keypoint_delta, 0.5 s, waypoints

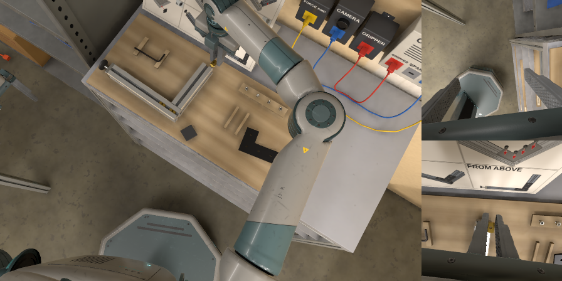R 30 948 483, -2 100 -3, 80 0 -60, 14. L -480 827 257, 0 100 0, 56 0 83, 128. Base. Camera 1867, 1 97 24, 100 -1 0

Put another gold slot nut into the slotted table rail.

R487511514511500491490500508 L501500499 B500500500
